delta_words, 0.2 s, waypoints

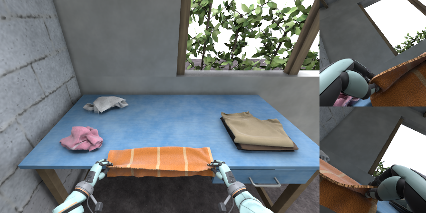R 220 567 425, -37 57 73, 0 -79 62, 0, tips 13 39 105, 19 44 106, 3 41 105. L -216 567 427, 38 57 73, 0 79 -62, 0, tips 11 -38 103, 19 -45 105, 3 -43 104. Base. Head 0 24. Camera 1387, 0 53 85, 100 0 0

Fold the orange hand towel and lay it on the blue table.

R up 8 away 8 ccw 1t506540471i495469481m502485491 L left 1 up 8 away 8 tipnear 1 cw 1t508466475i496526484m502512493 B500500500
